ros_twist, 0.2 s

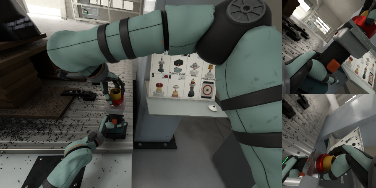R 560 -106 228, -22 -22 -95, 71 -70 0, 49, tips 12 8 104, 18 71 105, 3 69 105. L 561 -137 98, -1 -100 0, -100 1 1, 21, tips 11 -11 107, 21 -48 99, 4 -41 99. Base. Head -24 20. Camera 243 -39 485, 71 -38 -59, -39 -91 12

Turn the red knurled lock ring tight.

right_twist: {linear: {x: 0.000, y: 0.000, z: 0.000}, angular: {x: -0.03, y: 0.02, z: -0.22}}
right_gripper: {position: 0.035}
right_thumb: {thumb_x: -0.011, thumb_y: -0.101, thumb_z: 0.029}
right_index: {index_x: 0.005, index_y: 0.072, index_z: 0.014}
right_middle: {middle_x: -0.003, middle_y: 0.035, middle_z: 0.009}
left_twist: {linear: {x: 0.000, y: 0.000, z: 0.000}, angular: {x: 0.00, y: 0.00, z: 0.00}}
left_gripper: {position: 0.006}
left_thumb: {thumb_x: 0.000, thumb_y: 0.000, thumb_z: 0.000}
left_index: {index_x: 0.000, index_y: 0.000, index_z: 0.000}
left_middle: {middle_x: 0.000, middle_y: 0.000, middle_z: 0.000}
cmd_vel: {linear: {x: 0.000, y: 0.000}, angular: {z: 0.00}}
head: {pan: 0.00, tilt: 0.00}
